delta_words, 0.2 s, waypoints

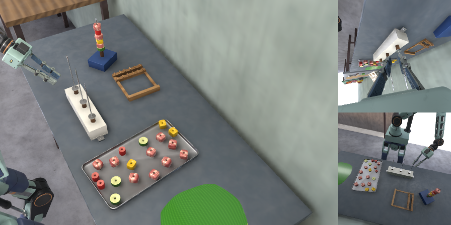R -452 903 1031, 76 63 -16, 20 1 98, 24. Base. Camera 1042, 0 73 68, 100 -1 0

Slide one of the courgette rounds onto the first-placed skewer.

R near 1 B495488517
